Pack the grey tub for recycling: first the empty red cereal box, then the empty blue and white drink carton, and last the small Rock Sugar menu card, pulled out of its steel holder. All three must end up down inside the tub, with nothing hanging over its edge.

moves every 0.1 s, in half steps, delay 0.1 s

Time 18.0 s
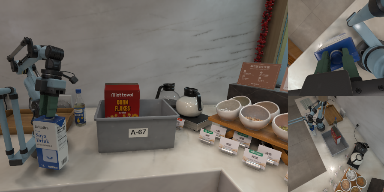C515 R414555386490596476408501539027

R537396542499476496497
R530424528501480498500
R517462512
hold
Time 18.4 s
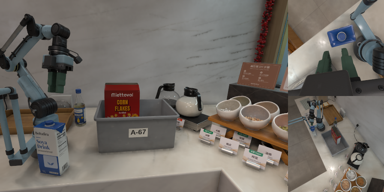C515 R420536393496596474404503526024

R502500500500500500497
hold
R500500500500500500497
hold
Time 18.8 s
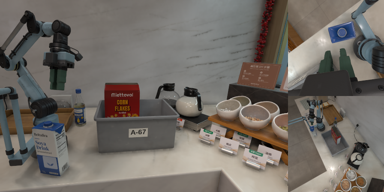C515 R421535393496596474403503525018

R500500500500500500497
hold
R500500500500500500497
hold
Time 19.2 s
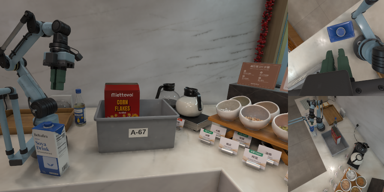C515 R421535393496596474403503525012

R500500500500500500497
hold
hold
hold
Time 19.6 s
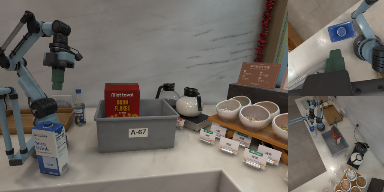C515 R421535393496597474403503525000

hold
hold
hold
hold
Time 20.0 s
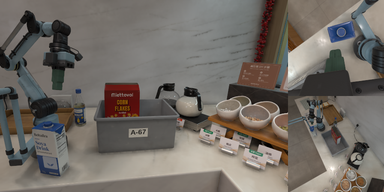C515 R421535393496596474403503525000

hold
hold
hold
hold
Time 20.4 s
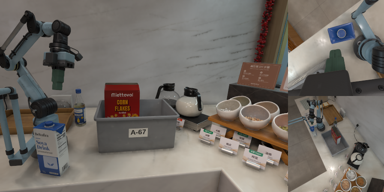C515 R421535393496596474403503525000

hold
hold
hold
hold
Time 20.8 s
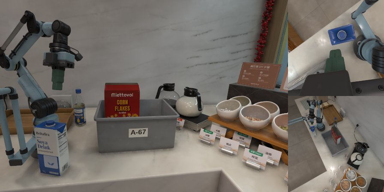C515 R421535393496596474403503525000

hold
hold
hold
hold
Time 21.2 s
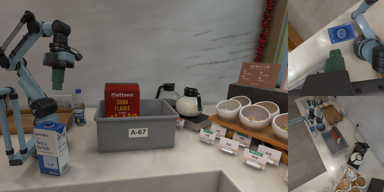C515 R421535393496596474403503525000

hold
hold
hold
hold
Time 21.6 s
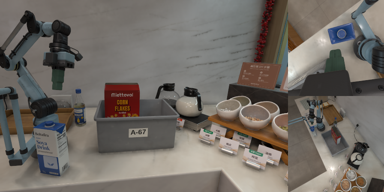C515 R421535393496596474403503525000

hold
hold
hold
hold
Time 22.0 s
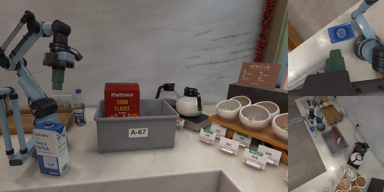C515 R421535393496596474403503525000

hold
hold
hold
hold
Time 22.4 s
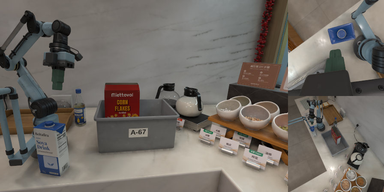C515 R421535393496596474403503525000

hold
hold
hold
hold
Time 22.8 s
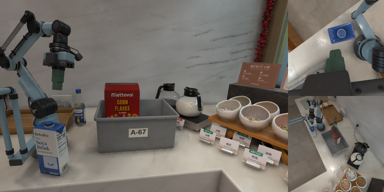C515 R421535393496596474403503525000

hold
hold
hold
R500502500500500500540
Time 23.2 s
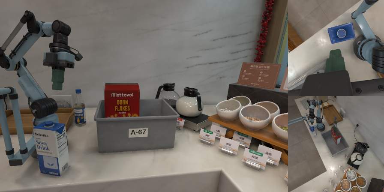C515 R421535393496596474403503525000

R496512499500504500540
R491524496500508502540
R481546488500514502540
R476564479501520504539
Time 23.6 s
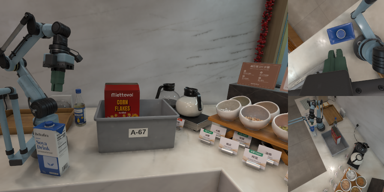C515 R420537393495597474404502527011

R474576471501520504500
R480572468501516504500
R485558475
R492540484500504500500
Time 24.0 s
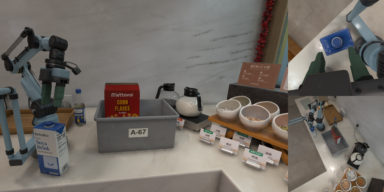C515 R415550388490597476408500539050

R496520493
R500508498
hold
hold
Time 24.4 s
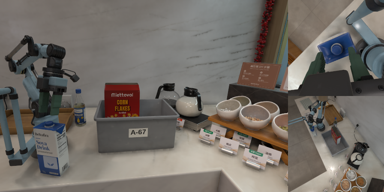C515 R414556386490597476408500540050

hold
R500508498
R499518496500502500497
R498530492
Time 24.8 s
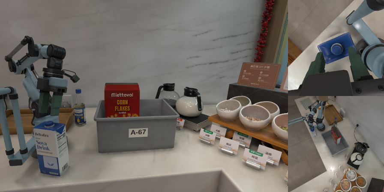C515 R414557386490597476408500540050

R496538491
R496540491
R496534493
R499522494
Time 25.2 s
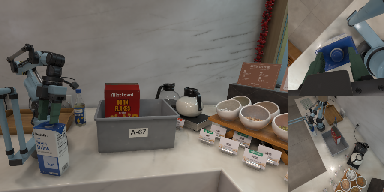C515 R414564384489597476409500541050

R499512496500500500497
hold
R500502500500500500497
hold
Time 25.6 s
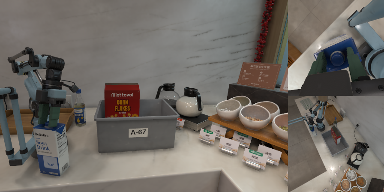C515 R413566384489597476409500541041

R500500500500500500497
hold
R500500500500500500497
hold
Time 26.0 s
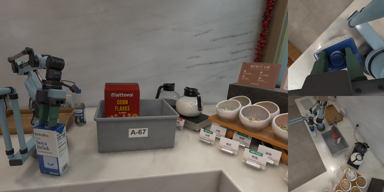C515 R413566384489597476409500541035

R500500500500500500497
hold
R500500500500500500497
hold
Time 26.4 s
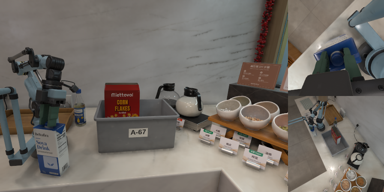C515 R413566384489597476409500541029

R500500500500500500497
hold
R500500500500500500497
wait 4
R500484500
R500466502
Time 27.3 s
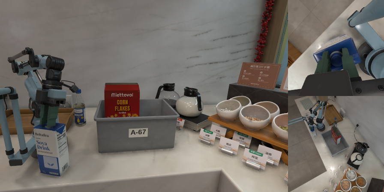C515 R413566384489597476409500541026

R504440509500496500500
R509420518500494500500
R517406533500488498500
R523402542497484497500
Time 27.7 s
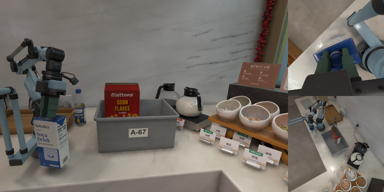C515 R414556385490597476408500539026

R531402542499478496500
R538402536501474498500
R547400529503470497500
R553402524504468499500
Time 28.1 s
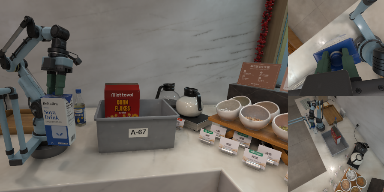C515 R420537393495597474404502527026

R566408523504464499500
R576420524506460499500
R588438531508456498500
R598458537508454498500
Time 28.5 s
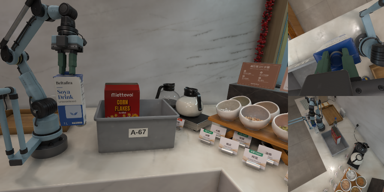C515 R431519398502597477400502504026

R599478541508454498500
R590490539506458499500
R570498534506468499500
R549500523504478499500
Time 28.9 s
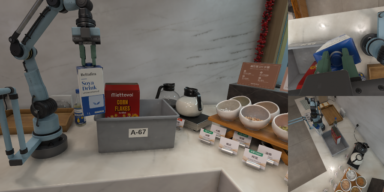C515 R450513405508598483403504474026

R526500512
hold
hold
hold
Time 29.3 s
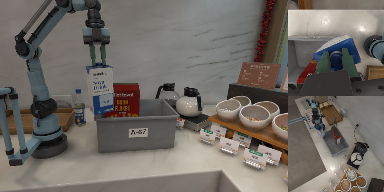C515 R456513408510598485406504465026

R514500507500494498500
R531500517501486498500
R557500531503472497500
R575500543503462497500
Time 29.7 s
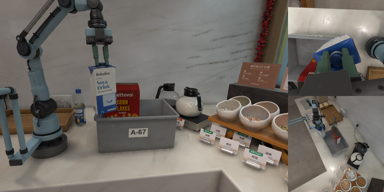C515 R460513410512598486409506460026

R590502554503456495500
R600502561502452493500
R603502565502450491500
R602504567502450491500
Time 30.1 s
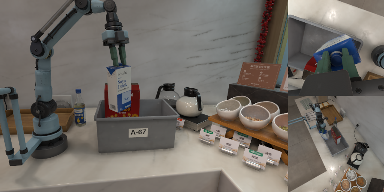C515 R477513421518598493425509435026

R601512563499450490500
R602522561499450490500
R598536554498454490500
R592550547494458493500
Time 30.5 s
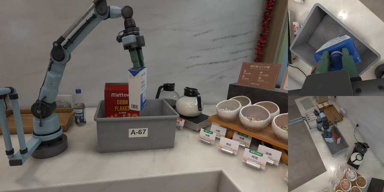C515 R497516433525597500451512414026

R585566542493462496500
R577578536491466498500
R568588530490470501500
R560596524490472502500
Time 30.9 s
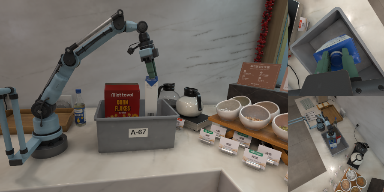C515 R513529441527596501474509404026

R550600512490476502500
R542606502490482502500
R528604495492488500500
R517596494494494500500
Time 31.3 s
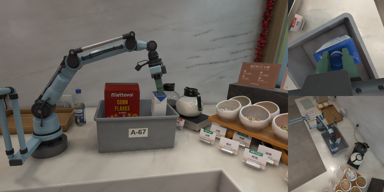C515 R523549443526597499489502401026

R507574496
R501554498
R498534500
R500522500
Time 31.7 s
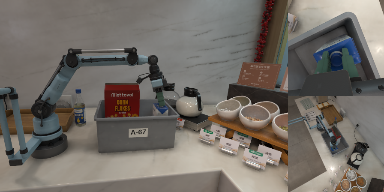C515 R524563442526596497490500400026

R500510500
hold
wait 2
R500500500500500502524
hold
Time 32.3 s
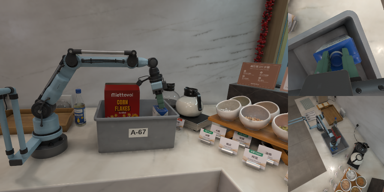C515 R524565442526596497490500400026

hold
hold
hold
hold
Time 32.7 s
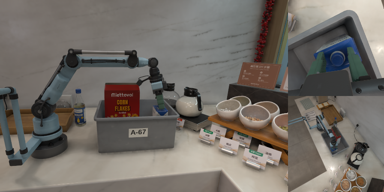C515 R524565442526597497490500400050

hold
hold
R496488501
R492472500
R484446500
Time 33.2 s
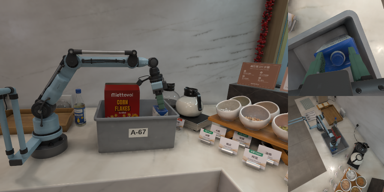C515 R524564442525597497490500400050

R474428496500498498500
R451432479501492498500
R432450459501486496500
R417480442500482494500
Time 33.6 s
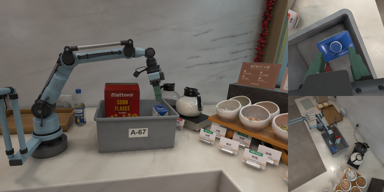C515 R519553441526596498492500400050

R416504437500478494500
R417528432500478494500
R424542435500480494500
R440556443499482494500
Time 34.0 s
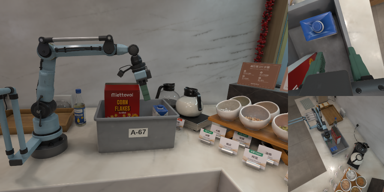C515 R503552429531595503506501400050

R458564455499484496500
R479556472500490498500
R493542487
R501522496
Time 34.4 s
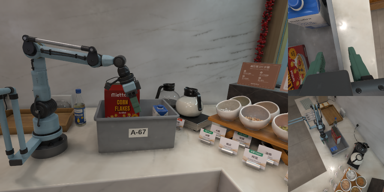C515 R494563420534594506516500401050

R502510500
hold
R500500500
hold
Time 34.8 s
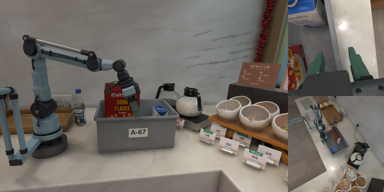C515 R494566420533594506516500401050

R502504500
R504514501
R511530501
R517548502
R521554503
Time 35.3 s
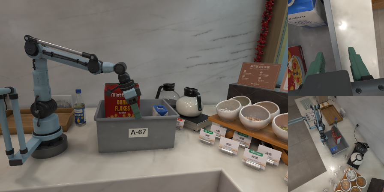C515 R495570420533594506516500401050

R517550504
R513538503500500500480
R508524500
hold
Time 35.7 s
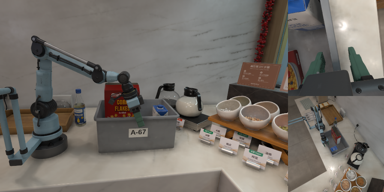C515 R498579420533594506516500401050

R502504500
hold
R500500500500500500470
hold
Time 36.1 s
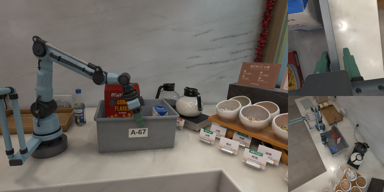C515 R499580420533594506516500401024

hold
hold
hold
hold
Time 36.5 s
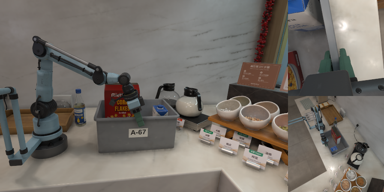C515 R499580420533594506516500401017

hold
R491500506
R480500518
R460500537
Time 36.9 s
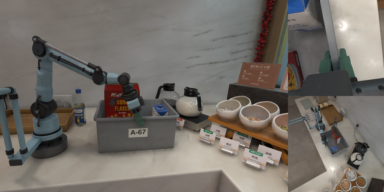C515 R498580421533594506516500401017

R448500554
R439500569
R439500577
R441500583
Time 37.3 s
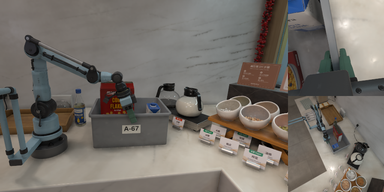C515 R488580431534594505515500401017

R445500586500496500500
R453500590
R461500590
R466500593
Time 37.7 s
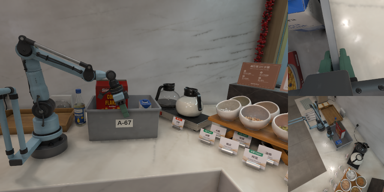C515 R478580447534594505515500401017

R470500594
R475500597
R479500596
R482500583
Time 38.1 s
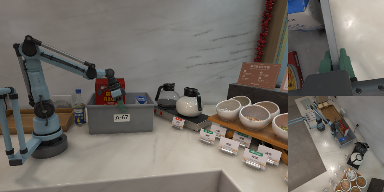C515 R473580465534594505516499401017

R488500567
R492500543
R496500526
R497500511
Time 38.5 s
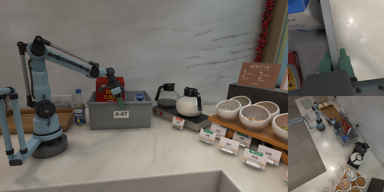C515 R471580477534594505516500401017

hold
hold
hold
R500500500500500500500
hold
hold
hold
R500500500500500500533
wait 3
